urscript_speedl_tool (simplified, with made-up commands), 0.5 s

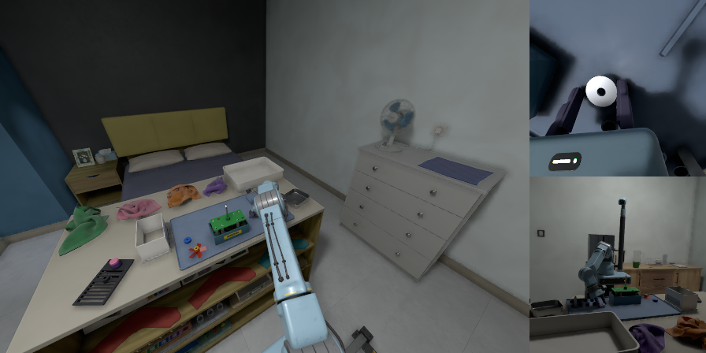R -63 707 819, -48 87 13, 27 0 96, 51. Base. Camera 728, 0 50 86, 100 0 0

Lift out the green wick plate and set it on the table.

speedl(in_tool([0.001, 0.009, -0.069, 0.00, 0.00, 0.00]), a=5)
rq_move(138)
set_base([0.000, 0.000, 0.000])
